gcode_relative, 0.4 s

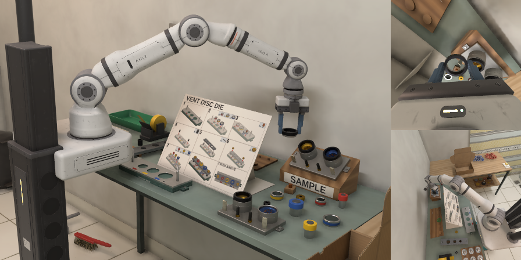R 600 -444 189, -1 1 -100, 75 -67 -2, 56. Base. Camera -839 -1476 740, 65 69 -30, 73 -68 2

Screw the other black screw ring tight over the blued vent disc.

G91 G1 X-52.7 Y-74.2 Z5.4 A0.0 B-0.5 C10.6 S52.2
